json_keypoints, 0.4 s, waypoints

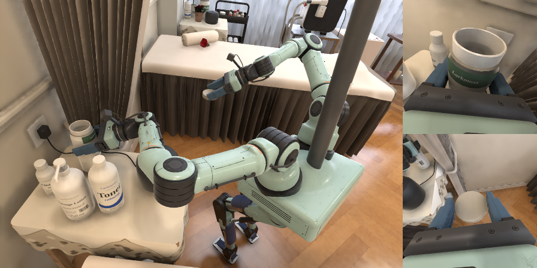R 304 85 187, 56 59 -58, 73 -69 0, 65. L 376 587 115, 47 83 -28, 87 -49 0, 73. Camera -259 677 648, 54 -54 -65, -65 -75 9
{"right": {"points": [236.0, 13.8, 255.8, 272.6, 114.4, 186.8, 334.5, 55.7, 186.8]}, "left": {"points": [319.2, 487.3, 148.8, 416.6, 564.4, 114.9, 335.5, 610.5, 115.0]}}

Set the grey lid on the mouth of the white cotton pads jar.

{"right": {"points": [236.1, 13.6, 256.0, 276.4, 110.7, 187.0, 331.0, 59.0, 187.0]}, "left": {"points": [305.5, 486.0, 206.3, 405.0, 557.8, 173.0, 336.0, 604.8, 173.1]}}
